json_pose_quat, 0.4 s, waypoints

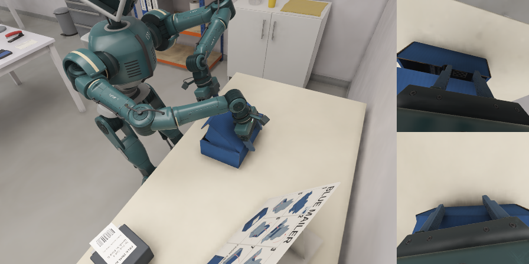R 645 -4 67, 32 26 -91, 14 -96 -23, 88. L 452 32 102, 37 2 -93, -6 100 0, 50. Base. Camera 849 -643 762, -42 57 -71, 84 54 -6
{"right": {"position": [0.645, -0.004, 0.067], "rotation": [0.126, -0.976, -0.051, -0.171], "gripper": 0.088}, "left": {"position": [0.452, 0.032, 0.102], "rotation": [0.189, -0.029, 0.981, 0.004], "gripper": 0.050}, "base": [0.000, 0.000, 0.000]}

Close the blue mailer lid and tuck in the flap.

{"right": {"rotation": [0.125, -0.969, -0.055, -0.204]}, "left": {"position": [0.484, 0.036, 0.096], "rotation": [0.190, -0.032, 0.981, 0.004]}}
